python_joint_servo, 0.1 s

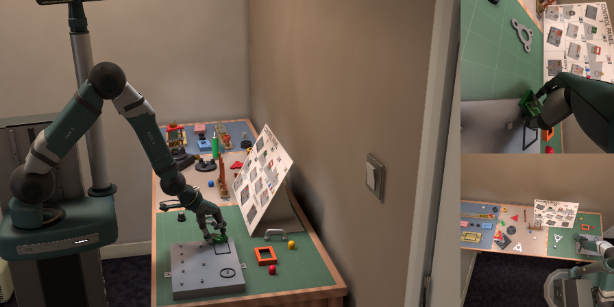R joints -94 36 125 -21 -44, 39 500 46, 40 20 -89, -61 79 -10, 31, tips 15 15 125, 16 78 126, 6 44 75. Torso joints 656. Base. Camera 1396 216 867, -90 23 -36, 26 97 -4
arm.servo_j([-1.639, 0.624, 2.189, -0.359, -0.765])
arm.gripper.move(0.031)
arm.move_thumb(0.015, 0.015, 0.125)
arm.move_index(0.016, 0.078, 0.126)
arm.move_middle(0.006, 0.044, 0.075)
torso.move(0.656)
base.move(0.000, 0.000, 0.000)

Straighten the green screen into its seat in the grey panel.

arm.gripper.move(0.023)
arm.move_thumb(0.015, 0.020, 0.125)
arm.move_index(0.016, 0.072, 0.126)
arm.move_middle(0.006, 0.043, 0.074)
